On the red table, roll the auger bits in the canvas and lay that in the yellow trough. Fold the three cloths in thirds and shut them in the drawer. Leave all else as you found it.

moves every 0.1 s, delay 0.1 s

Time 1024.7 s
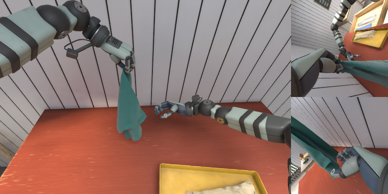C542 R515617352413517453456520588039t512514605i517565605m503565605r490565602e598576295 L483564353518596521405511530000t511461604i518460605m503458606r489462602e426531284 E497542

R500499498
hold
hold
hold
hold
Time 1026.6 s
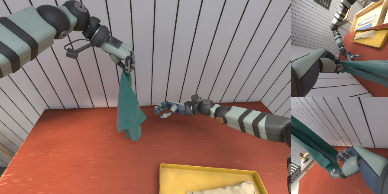C542 R514617352414518452455521587039t512514605i517565605m503565605r490565602e597574296 L483564353518596521405511530000t511461604i518460605m503458606r489462602e426531284 E497542

R486497500501497495500
R487496500501497495500
R487497499501496496500
R487497498500497496500
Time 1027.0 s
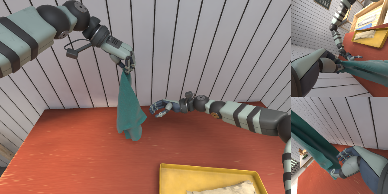C542 R508616353419525447452523585039t512514605i517565605m503565605r490565602e592571299 L483564353518596521405511530000t511461604i518460605m503458606r489462602e426531284 E497542

R486498497500498497500
R486499496501498497500
R488501494
R489501493500499499500
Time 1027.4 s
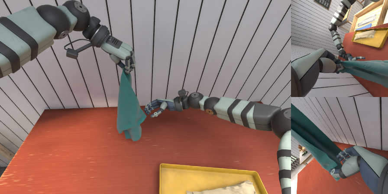C542 R504616352421528445451524584039t512514605i517565605m503565605r490565602e589569300 L483564353518596521405511530000t511461604i518460605m503458606r489462602e426531284 E497542

R490502492
R490503492
R490503492
R491502493
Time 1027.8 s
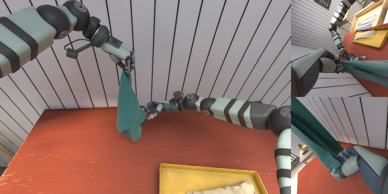C542 R499617349422528445450525583039t512514605i517565605m503565605r490565602e588569301 L483564353518596521405511530000t511461604i518460605m503458606r489462602e426531284 E497542

R493501494
R495501495 L499500498
hold
R499500498
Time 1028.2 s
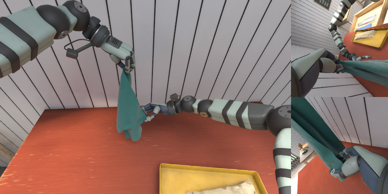C542 R497618347422528445450525583039t512514605i517565605m503565605r490565602e587569301 L483564353518596521405511530000t511461604i518460605m503458606r489462602e426531284 E497542

hold
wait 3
Rt500503500i500498500m500497500r500497500
Rt500506500i500495500m500495500r500495500
Rm500495500r500495500
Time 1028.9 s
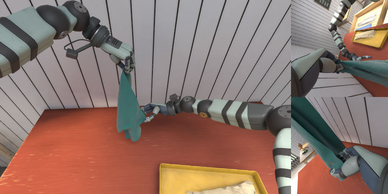C542 R497618347422528445450525583036t512515605i517564605m503564605r490564602e587569301 L483564353518596521405511530000t511461604i518460605m503458606r489462602e426531284 E497542

Rt500505500i500495500m500495500r500495500
Rt500504500i500495500m500495500r500495500
Rt500504500i500495500m500495500r500495500
Rt500505500i500495500m500494500r500495500
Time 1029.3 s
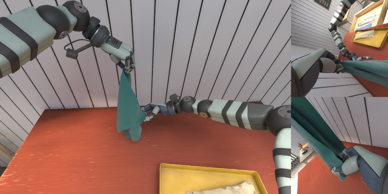C542 R497618347422528445450525583024t513521605i517557605m503557605r490557602e587569301 L483564353518596521405511530000t511461604i518460605m503458606r489462602e426531284 E497542

Ri500495500m500494500r500495500
Rt500504500i500495500m500494500r500495500
Rt500505500i500495500m500494500r500495500
Rt500505500i500495500m500494500r500495500
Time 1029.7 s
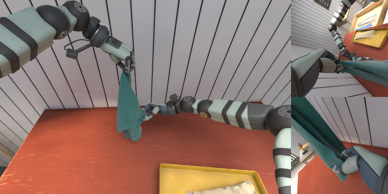C542 R497618347422528445450525583013t513526605i517552605m503550606r490551602e587569301 L483564353518596521405511530000t511461604i518460605m503458606r489462602e426531284 E497542

Rt500505500i500495500m500494500r500495500
Rt500505500i500495500m500494500r500495500
Rt500505500i500495500m500494500r500495500
Rt500505500i500494500m500494500r500494500
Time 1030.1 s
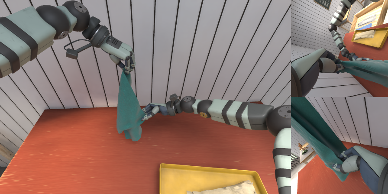C542 R497618347422528445450525583001t513531605i517546606m503543606r490545602e587569301 L483564353518596521405511530000t511461604i518460605m503458606r489462602e426531284 E497542

Rt500506500i500494499m500495499r500494500
Rt500507499i500493498
Rt500509499i500495499
Rt502522491i498487495m501493496
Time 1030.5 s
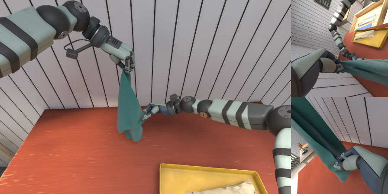C542 R497618347422528445450525583000t513533606i518543606m503540606r490539603e587569301 L483564353518596521405511530000t511461604i518460605m503458606r489462602e426531284 E497542

Rt504536480i497479489m502488493
Rt507545471i497473484m503486491
Rt507544472
Rm502488492
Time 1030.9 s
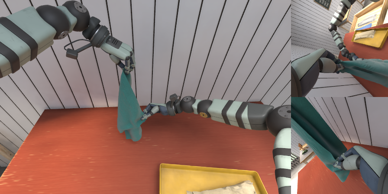C542 R497618347422528445450525583000t513536605i518542606m503538605r490539602e587569301 L483564353518596521405511530000t511461604i518460605m503458606r489462602e426531284 E497542

hold
hold
hold
hold
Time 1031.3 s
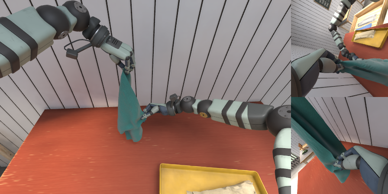C542 R497618347422528445450525583000t514537605i518543606m503537605r490539602e587569301 L483564353518596521405511530000t511461604i518460605m503458606r489462602e426531284 E497542

hold
hold
hold
R504496498503501498500 L497500498498494500500
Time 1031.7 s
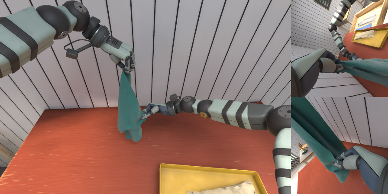C542 R497618347422528445450525583000t514537605i518543606m503537605r490539602e587569301 L483564353518596521405511530000t511461604i518460605m503458606r489462602e426531284 E497542

R508492498505501496500 L495501497497488500500
R510490498506501495500 L494502496496485500500
R509490497506501494500e506488494 L494502496496485499500
R509491498507501494500 L494502497495485499500
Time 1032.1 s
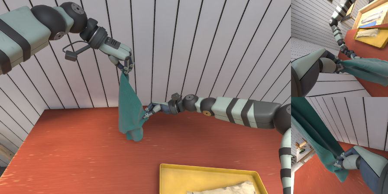C542 R500615347423536448453522585000t514537605i518543606m503537605r490539602e590564299 L481565352515597520402512514000t511461604i518459605m503458606r489462602e422529281 E497542

R509491499507501495500 L494502498495485499500
R510491499506502495500 L494502498495486500500
R510491498506502494500 L494502497496486500500e492501497
R509490498506501494500 L494502496496485500500
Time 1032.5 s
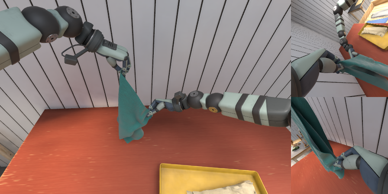C542 R504612347425546453456517588000t514537605i518543606m503537605r490539602e593557295 L479566352512598515401513492000t511460604i518459605m503458606r489462602e419528278 E497542

R509490498506501495500 L494502496496485499500
R509491498506501495500 L494502497496485499500
R509491498506501495500 L494502498495485499500
R509491498506501494500 L494502498495486500500
